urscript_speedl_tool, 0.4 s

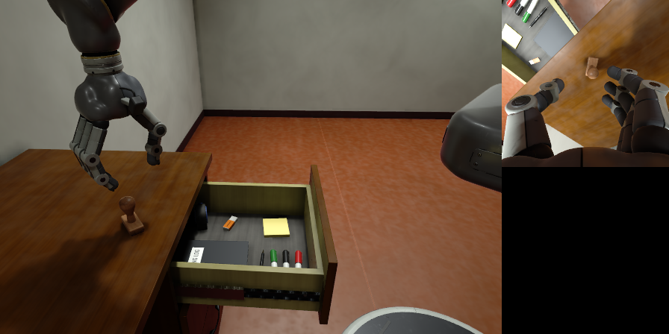R -242 284 521, 1 100 0, -73 1 -69, 74, tips 0 -51 176, 30 46 178, 0 46 178, -30 46 178. Camera 626, -1 49 87, 100 2 0

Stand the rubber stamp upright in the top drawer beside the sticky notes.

speedl(in_tool([-0.008, 0.038, 0.042, 0.00, 0.00, 0.00]), a=5)
rq_move(130)
set_thumb([0.000, -0.014, 0.000])
set_index([0.000, 0.010, 0.000])
set_middle([0.000, 0.010, 0.000])
set_ring([0.000, 0.010, 0.000])
